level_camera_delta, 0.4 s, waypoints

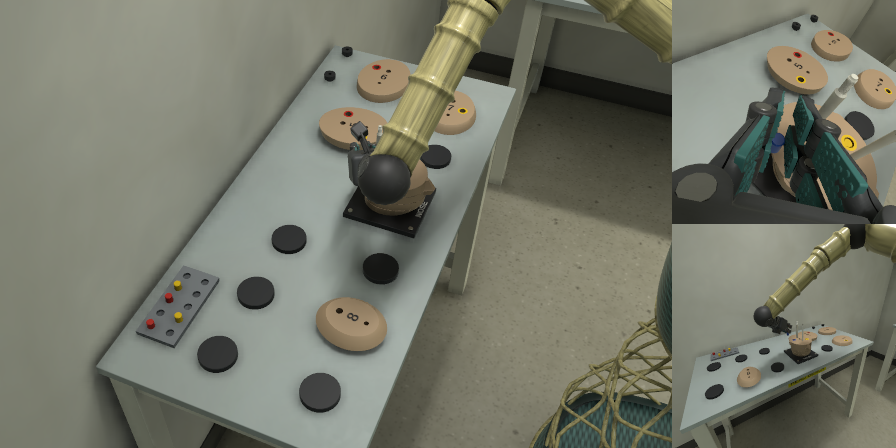R 55 965 1086, -13 53 84, 99 0 15, 12. Base. Camera 1932, 0 73 68, 100 0 0

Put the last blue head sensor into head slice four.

R537515506500513499488 B500500500
